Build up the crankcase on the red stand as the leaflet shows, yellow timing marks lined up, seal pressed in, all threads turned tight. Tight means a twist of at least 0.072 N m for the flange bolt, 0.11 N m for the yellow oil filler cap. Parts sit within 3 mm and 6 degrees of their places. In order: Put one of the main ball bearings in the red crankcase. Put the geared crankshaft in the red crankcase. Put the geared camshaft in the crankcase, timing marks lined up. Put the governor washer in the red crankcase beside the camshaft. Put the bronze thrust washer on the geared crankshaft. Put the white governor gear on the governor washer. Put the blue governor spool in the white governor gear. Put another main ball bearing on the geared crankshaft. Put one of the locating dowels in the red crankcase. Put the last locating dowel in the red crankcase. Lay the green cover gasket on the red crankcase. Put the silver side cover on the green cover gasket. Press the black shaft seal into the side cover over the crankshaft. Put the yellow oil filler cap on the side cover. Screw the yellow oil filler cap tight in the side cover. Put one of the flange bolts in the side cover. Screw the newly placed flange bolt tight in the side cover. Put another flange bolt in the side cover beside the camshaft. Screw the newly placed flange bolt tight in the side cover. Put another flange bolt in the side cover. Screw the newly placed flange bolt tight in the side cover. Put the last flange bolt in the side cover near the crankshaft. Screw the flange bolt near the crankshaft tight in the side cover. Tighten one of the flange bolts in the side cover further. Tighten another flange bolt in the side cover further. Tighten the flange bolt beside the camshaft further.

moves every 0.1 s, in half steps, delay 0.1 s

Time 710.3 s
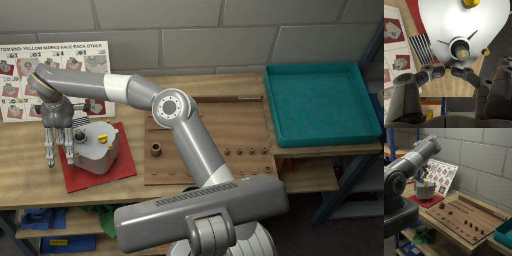C557 R410819447500600500504500400011t500482658i530621661m500516660r470623658e502735414

Ri500503497r500501499
R500500500500502500500m500494500
R500500500500506500500t500501500m500499499
R500500500500520500500t500501499i500501499m500496498r500501499e503506503
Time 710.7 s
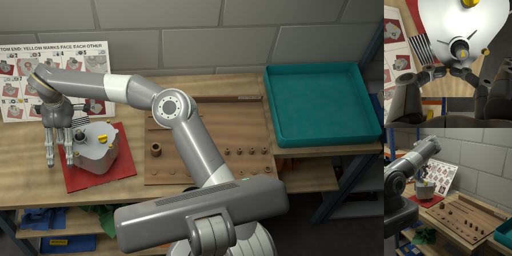C557 R410819447500600500502500400005t500485658i530622659m500513661r470622659e502735414

R500502500500554500500t500503498i500499501m500493496r500499501
R502502501500584500500t500502498i500497502m500495497r500497502
R501500502500596500500i500497503r500497503e500500500
R501502502500598500500i500497502r500497502
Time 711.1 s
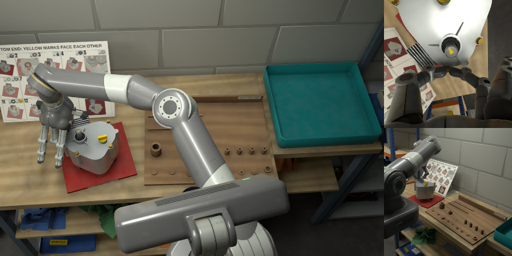C557 R410819447500600500456500410004t500485658i530619662m500512660r470619662e502736414

R501502502500596500500t500503498i500494505m500495497r500494505e499502502
R501500502500592500500i500493505m500494497r500493505
R501500502500560500500t500504498i500493505m500492497r500493505
Rm500492496
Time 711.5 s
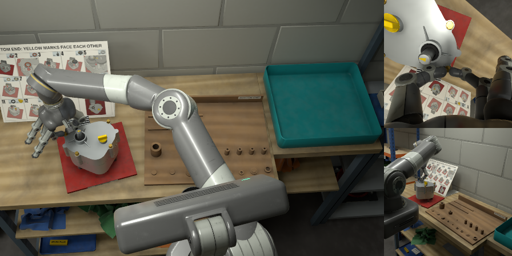C557 R410819447500600500409500459004t500485657i530612667m500512660r470612667e502735414

R503500503500502500500i500494504m500491496r500494504
Ri500494504r500493504
Rm500493497r500496503
R503500503500494500500t500501499i500501499m500497499r500502499
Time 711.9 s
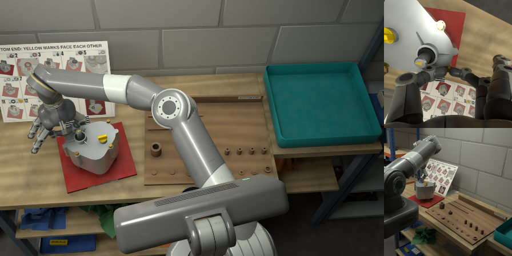C557 R410819447500600500407500463004t500485658i530606671m500512660r470605672e502735414

R503498503500484500500t500499500i500505497m500501500r500504497
R503500503500454500500t500498500m500502500e501504502
R501500502500420500500t500496500m500503499
R502500501500406500500r500502499
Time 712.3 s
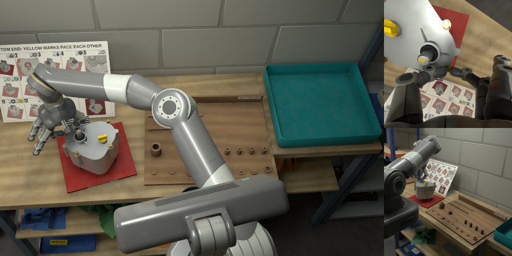C557 R410819447500600500419500441007t500484657i530610669m500515660r470608669e502736414

R501500498500404500500i500499500m500501500e504502501
R501500498500404500500i500500499r500501499
R500502500500404500500i500508494r500507495
R500500500500430500500i500512491r500511492
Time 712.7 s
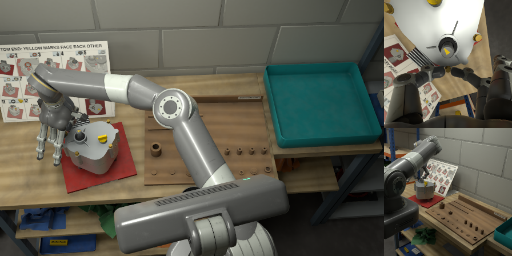C557 R410819447500600500481500402011t500482657i530609669m500516660r470610668e502736414

R500498500500470500500i500511491r500511491
Ri500507494r500507494e501506502
R500500500i500505496
Rr500503497
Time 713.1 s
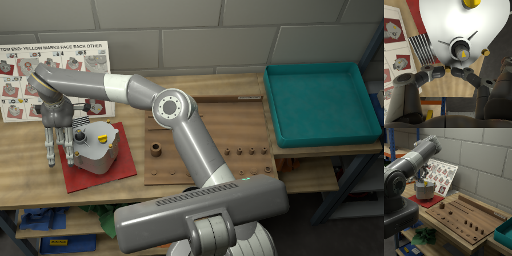C557 R410819447500600500504500400011t500482657i530622659m500516660r470622659e502736414

Rt500500501i500501499m500499500
R500500500500506500500t500505501m500495500
R500500500500516500500
R500500500500518500500t500505500m500495500
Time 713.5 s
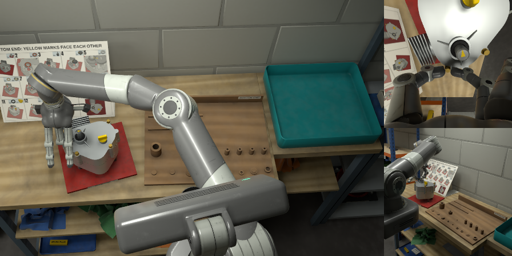C557 R410819447500600500500500400007t500484658i530624657m500514660r470624657e502736414

R500500500500514500500t500504500m500501500
R500502500500532500500t500501499i500499501m500497498r500499501
R500502500500566500500t500501498i500495504m500494497r500496504
R500502500500588500500i500493506r500494505e501504502
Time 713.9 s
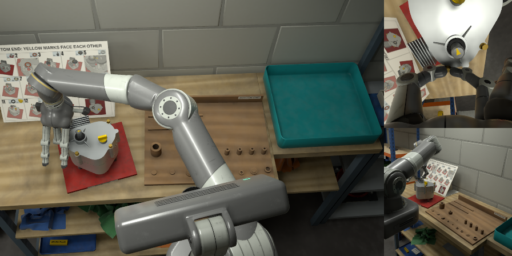C557 R410819447500600500476500403004t500486658i530624658m500513660r470624657e502735414

R500502500500594500500t500502498i500492506r500492506
R501502502500596500500i500492506r500492506
R501502502500596500500i500492505r500493505e498502501
R501502502500568500500t500503498i500493505m500493497r500493505
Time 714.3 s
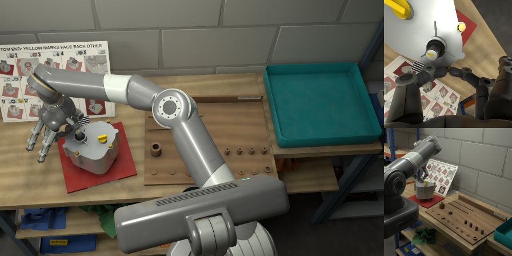C557 R410819447500600500418500443004t500485658i530614665m500513660r470615664e502736414

R501502502500528500500t500504498i500493504r500492505
R501502502500506500500i500493504m500492496r500492505
Rt500505498i500492504m500491496r500492505
Ri500494503r500493504
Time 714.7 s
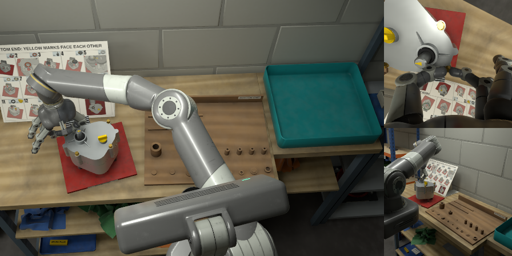C557 R410819447500600500407500463004t500485658i530605671m500512660r470606671e502736414

R501500502500496500500t500502499i500500501m500496498r500499501
R501500502500490500500t500499500i500504498m500499500r500505497
R501500502500464500500t500498500m500502500r500505497
R503500503500428500500t500496500m500503500
